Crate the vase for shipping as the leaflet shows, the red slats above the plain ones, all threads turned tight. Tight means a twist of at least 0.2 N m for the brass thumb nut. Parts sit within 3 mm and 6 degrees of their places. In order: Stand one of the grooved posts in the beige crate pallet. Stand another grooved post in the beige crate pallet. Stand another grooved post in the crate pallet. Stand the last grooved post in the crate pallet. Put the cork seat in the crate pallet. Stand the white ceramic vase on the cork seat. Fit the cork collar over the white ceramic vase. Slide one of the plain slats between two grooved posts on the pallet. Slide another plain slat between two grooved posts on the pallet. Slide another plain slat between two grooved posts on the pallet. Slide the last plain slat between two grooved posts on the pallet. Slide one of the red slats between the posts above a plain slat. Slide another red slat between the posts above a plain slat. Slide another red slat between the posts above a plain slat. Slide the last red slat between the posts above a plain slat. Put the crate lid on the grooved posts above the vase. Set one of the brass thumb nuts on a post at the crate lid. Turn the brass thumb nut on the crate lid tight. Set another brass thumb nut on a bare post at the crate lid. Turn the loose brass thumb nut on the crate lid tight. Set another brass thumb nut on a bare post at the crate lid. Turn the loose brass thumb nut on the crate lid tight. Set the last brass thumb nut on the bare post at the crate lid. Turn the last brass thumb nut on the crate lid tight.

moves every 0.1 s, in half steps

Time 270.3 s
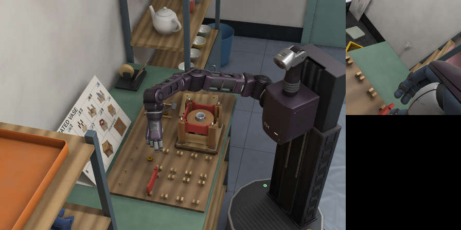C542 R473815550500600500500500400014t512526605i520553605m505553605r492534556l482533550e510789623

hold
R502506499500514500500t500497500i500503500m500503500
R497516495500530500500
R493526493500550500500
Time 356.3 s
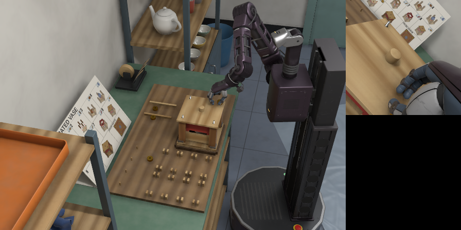C542 R537822623499600500401499514017t521533601i520562605m505563605r491534553l482533548e569746680

Rt484466503r500500502l500500501
Rt483466501l500500501
Rt481466500m500499500r500500501l501500501
Rt481468498r500500501
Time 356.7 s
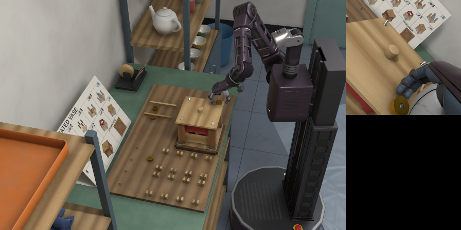C542 R538823624500600500401500514050t505500603i520563605m505563605r492534554l482533549e569746680

Rt500503500
Rt509516502r500499501l500500501
Rt510518502
hold
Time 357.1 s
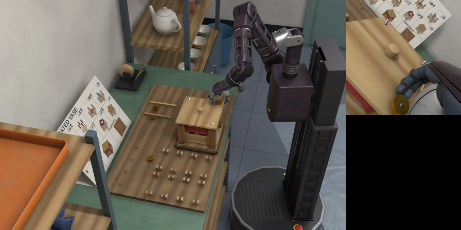C542 R538823624500600500401500513037t511513604i520563605m505562605r492534556l482533550e569746680

Rt502505500
hold
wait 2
R500492497
R500478497
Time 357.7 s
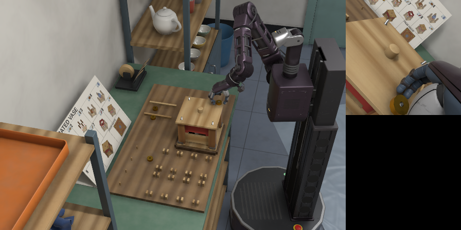C542 R538823624500600500401500513034t512516604i520563605m505562605r492534556l482533550e569746680

R502466499
R502456499
R500456497
R500466497
